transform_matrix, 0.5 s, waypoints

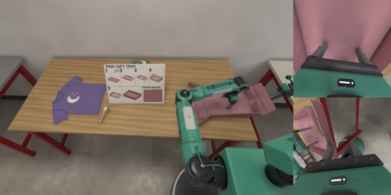R 611 -373 858, -4 58 -81, 4 -81 -58, 56. L 593 -79 815, 0 0 -100, -100 -6 0, 95. Base. Camera -63 437 1777, 58 6 -81, 5 -100 -4
right matrix: 0.999 0.042 -0.035 0.611 0.054 -0.812 0.581 -0.373 -0.004 -0.582 -0.813 0.858; gripper: 0.056
left matrix: 0.062 -0.998 0.001 0.593 -0.998 -0.062 0.003 -0.079 -0.002 -0.001 -1.000 0.815; gripper: 0.095
base: 0.000 0.000 0.000

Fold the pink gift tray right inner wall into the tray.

right matrix: 0.999 0.047 -0.027 0.610 0.054 -0.936 0.349 -0.316 -0.008 -0.350 -0.937 0.899
left matrix: 0.061 -0.998 -0.001 0.591 -0.998 -0.061 0.005 -0.079 -0.005 0.001 -1.000 0.799; gripper: 0.096
